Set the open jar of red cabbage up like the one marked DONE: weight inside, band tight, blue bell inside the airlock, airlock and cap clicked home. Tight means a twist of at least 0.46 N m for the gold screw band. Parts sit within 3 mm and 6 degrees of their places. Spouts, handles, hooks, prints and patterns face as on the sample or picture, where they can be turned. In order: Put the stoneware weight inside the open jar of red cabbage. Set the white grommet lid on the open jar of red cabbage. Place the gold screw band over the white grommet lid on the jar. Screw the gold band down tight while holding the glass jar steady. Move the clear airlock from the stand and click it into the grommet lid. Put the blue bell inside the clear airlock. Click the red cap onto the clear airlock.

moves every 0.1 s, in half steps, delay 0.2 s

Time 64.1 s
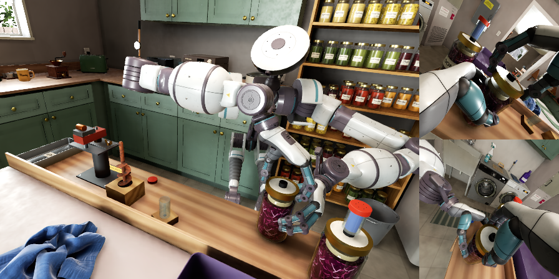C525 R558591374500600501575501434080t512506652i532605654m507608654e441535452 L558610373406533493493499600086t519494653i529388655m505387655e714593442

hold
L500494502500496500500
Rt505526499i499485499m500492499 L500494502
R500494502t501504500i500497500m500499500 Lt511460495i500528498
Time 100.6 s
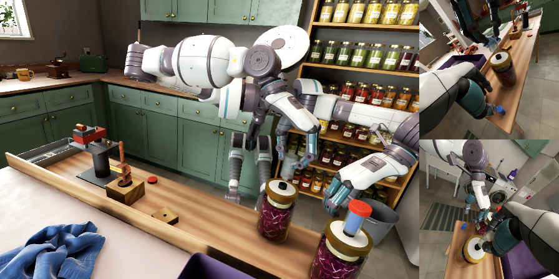C525 R558569374501600498564498424025t522534654i530580654m506579654e442526454 L594599364496600508594501535036t521470653i530414655m506414655e710564434

L498548502494506499500e502520502
L500522500
hold
hold
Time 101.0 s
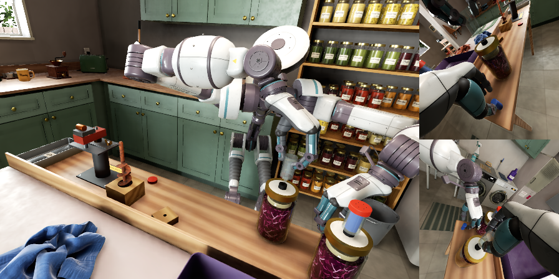C525 R558569374501600498564498424025t522534654i530580654m506579654e442526454 L594613364499600500597501526036t521470653i530414655m506414655e711569435

hold
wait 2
R500502500
R500502498
hold
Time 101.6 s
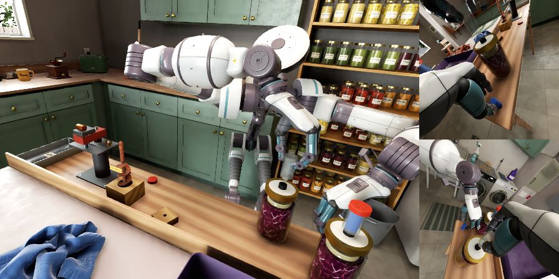C525 R558569374501600498564498424025t522534654i530580654m506579654e442526454 L594614364499600500596501526036t521470653i530414655m506414655e711569435

hold
hold
R498504502
R496506502
R496510502
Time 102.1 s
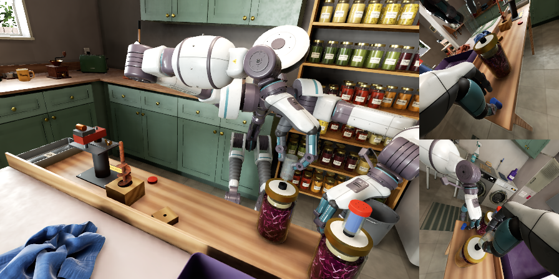C525 R558570373501600498564498424025t522534654i530580654m506579654e442526454 L594614364499600500596501526036t521470653i530414655m506414655e711569435

R498510502
R498512500
R500512500
R500510500
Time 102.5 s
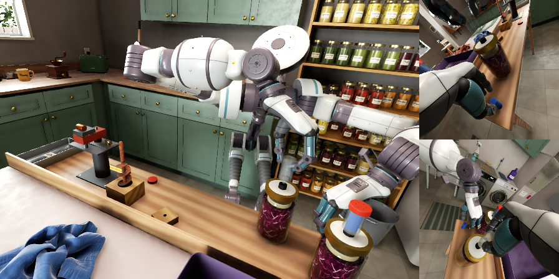C525 R558571374501600498564498424025t522534654i530580654m506579654e442527455 L594614364499600500596501526036t521470653i530414655m506414655e711569435

Rt501520495i500490497
Rt501522494i500489497m501490497
Rt502524493i500487496m501490496
hold
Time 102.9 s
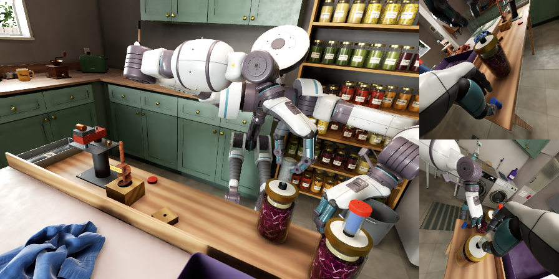C525 R558572374501600498564498424025t522534654i530580654m506579654e442527455 L594614364499600500596501526036t521470653i530414655m506414655e711569435

R500508500
Rt501524493
R500504498
R500504498
hold
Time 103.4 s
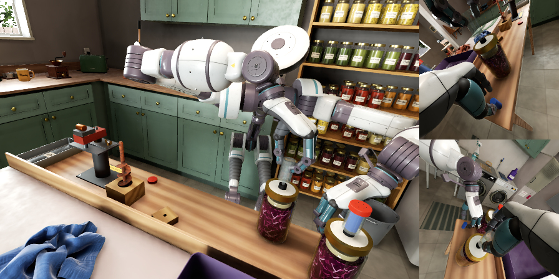C525 R558572374501600498564498424024t522534654i530580654m506578653e442527455 L594614364499600500596501526036t521470653i530414655m506414655e711569435

R502502498
R500502498
R498502498
R496500500t501522494i499489497m500491497
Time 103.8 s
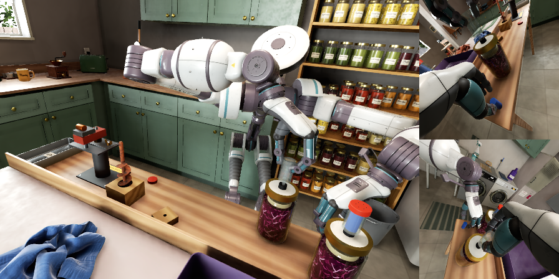C525 R558572374501600498564498424024t522534654i530580654m506579653e442527454 L594614364499600500596501526036t521470653i530414655m506414655e711569435

R498500502t501524493i499488497m500490497
R500504502t501522494i499490497m500491497
R500506500t501517496i499492498m501492498
R500506500t501518495i499491497m501492497
